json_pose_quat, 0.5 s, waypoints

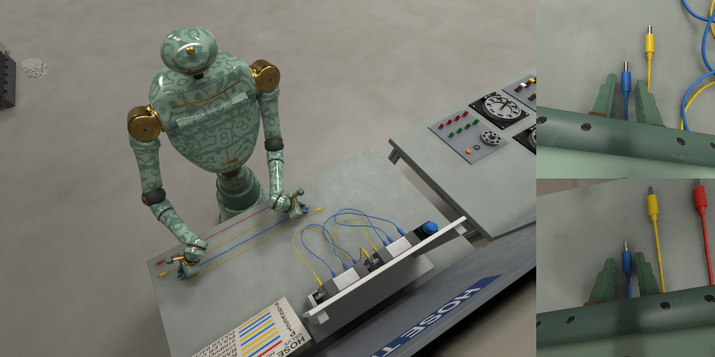R 436 -409 16, 6 -62 -79, -100 -9 0, 26. L 431 213 16, 12 61 -79, 98 -19 0, 26. Base. Camera 803 -95 1132, -47 18 -86, 46 88 -6
{"right": {"position": [0.436, -0.409, 0.016], "rotation": [0.220, 0.699, -0.636, 0.243], "gripper": 0.026}, "left": {"position": [0.431, 0.213, 0.016], "rotation": [0.208, -0.729, -0.602, -0.253], "gripper": 0.026}, "base": [0.000, 0.000, 0.000]}

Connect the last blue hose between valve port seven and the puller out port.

{"right": {"position": [0.435, -0.409, 0.016], "rotation": [0.219, 0.699, -0.636, 0.243], "gripper": 0.000}, "left": {"position": [0.431, 0.213, 0.017], "gripper": 0.000}}
